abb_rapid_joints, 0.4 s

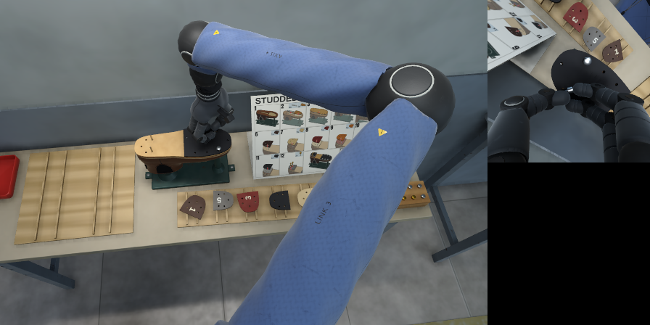R joints 107 44 -118 102 -72 8 20, 775 -313 990, 1 0 -100, -58 81 0, 0, tips 0 -9 157, 15 16 159, -15 5 159. Torso joints 758. Base. Camera 197 -319 1898, 45 -7 -89, -12 -99 2
MoveAbsJ [107.2,44.4,-117.6,101.8,-72.3,8.2,20.4], vmax, fine, tool0;
g_MoveTo 0.0;
Set_thumb [0.0,-9.3,156.9];
Set_index [15.2,15.7,159.4];
Set_middle [-15.2,5.5,159.3];
Set_torso [757.7];
Set_base [0.0,0.0,0.0];

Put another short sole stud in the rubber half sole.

MoveAbsJ [107.0,44.6,-117.1,104.0,-72.4,7.5,22.4], vmax, fine, tool0;
Set_thumb [0.0,-9.2,156.9];
Set_index [15.2,14.9,158.7];
Set_middle [-15.2,5.2,159.2];
